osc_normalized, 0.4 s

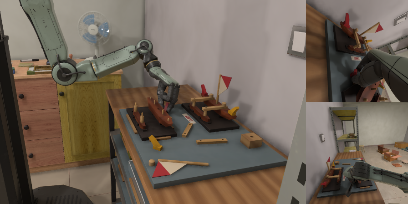R 575 -122 883, -16 -31 -94, 76 -64 8, 0, tips 19 44 149, 22 71 151, 8 53 90, -14 48 80. Camera 337 -1093 1293, 17 92 -36, 98 -17 3

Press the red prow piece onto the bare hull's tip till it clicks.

[0.001, 0.009, 0.049, 0.000, 0.000, 0.014, 1.00, 0.003, 0.079, -0.028, 0.009, -0.073, -0.031, 0.000, 0.000, -0.035, 0.002, 0.000, -0.037]
